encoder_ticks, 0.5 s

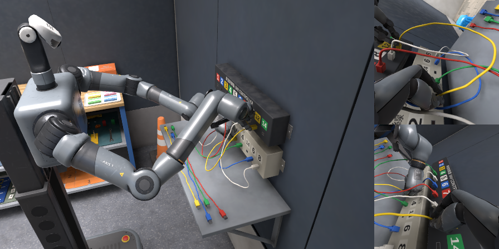R joints 47 36 -13 88 63 -71 -49, 722 -184 285, 51 0 -86, 32 93 19, 0, tips 17 36 124, 24 52 124, 6 44 67, -13 42 59. L joints 62 30 -67 76 51 -31 -11, 719 -41 121, 49 0 -87, -33 93 -19, 0, tips 17 -31 124, 24 -48 124, 6 -45 64, -14 -42 57. Torso joints 707. Base. Camera 276 -961 870, 21 81 -55, 96 -28 -4
2584,2453,1905,3049,2766,1242,1494,0,17,36,124,24,52,124,6,44,67,-13,42,59,2754,2391,1288,2910,2627,1693,1922,0,17,-31,124,24,-48,124,6,-45,64,-14,-42,57,707,0,0,2048

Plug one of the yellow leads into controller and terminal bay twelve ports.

2555,2463,1914,3100,2758,1238,1515,0,18,47,121,23,46,123,6,45,67,-13,42,60,2734,2413,1299,2959,2584,1679,1953,0,19,-50,119,23,-38,119,6,-45,64,-13,-42,57,707,1,0,2049
